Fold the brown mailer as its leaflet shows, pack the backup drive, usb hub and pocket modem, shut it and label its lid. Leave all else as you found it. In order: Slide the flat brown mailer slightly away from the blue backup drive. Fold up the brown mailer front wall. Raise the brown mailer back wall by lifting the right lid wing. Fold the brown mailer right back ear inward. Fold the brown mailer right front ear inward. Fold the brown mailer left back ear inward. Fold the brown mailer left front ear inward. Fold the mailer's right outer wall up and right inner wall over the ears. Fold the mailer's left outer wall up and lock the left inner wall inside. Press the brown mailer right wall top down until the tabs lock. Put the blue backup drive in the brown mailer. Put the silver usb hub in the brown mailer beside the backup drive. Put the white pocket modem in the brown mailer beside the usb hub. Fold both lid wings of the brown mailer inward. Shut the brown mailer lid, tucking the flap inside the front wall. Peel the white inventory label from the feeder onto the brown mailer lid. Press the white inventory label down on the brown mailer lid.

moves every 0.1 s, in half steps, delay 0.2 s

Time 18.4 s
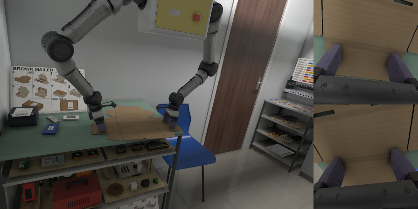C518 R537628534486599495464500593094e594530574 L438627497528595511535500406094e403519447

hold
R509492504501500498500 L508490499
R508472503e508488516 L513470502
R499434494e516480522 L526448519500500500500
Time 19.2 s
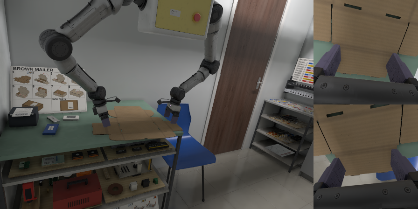C518 R537614532487599497464498593094e597527576 L446617502527596510535500406094e404519445

R449494392526504499482 L595506576498502509500
R449496395526504499500 L593510577497502508500
R449498395526504499495e427548391 L581520565498502506500
R453506400526502499500e426536392 L550534540499500504500
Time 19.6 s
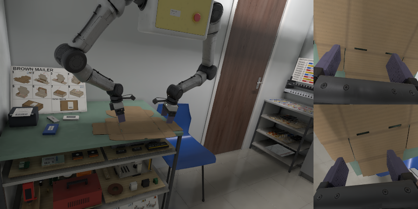C518 R527611512488598515467482593075e586540557 L466617518522597508534500406094e420533455

R457516410523502500500e434526398 L519544514
R473540442513502500500e453514425 L502540501
R488558476e471506458 L497528500
R500562500e483502480 L500516503
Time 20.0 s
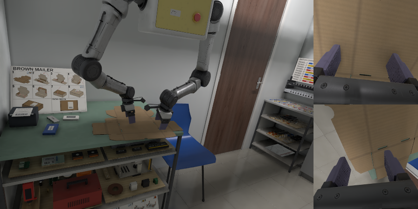C518 R518613492489594531469467589070e572546536 L475625525520598507534500406094e428539462

R502556501500500500500 L502512501
R501546498 L500510497
R500536500 L501514498
R502520501 L501518498
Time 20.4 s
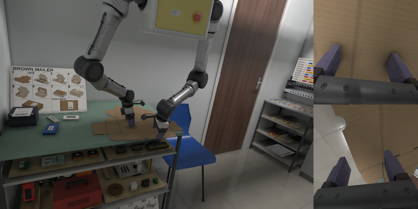C518 R517625491489594533469465588070e569546532 L475627525520598507534500406094e429539463

L500520497
L500522497
hold
R503500500
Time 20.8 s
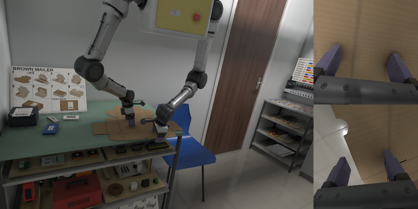C518 R517629491489594532469466589070e568546531 L475628525519598507534500406094e429539463

hold
R502500501
R498500513
R494498525
R494488525
R495476516
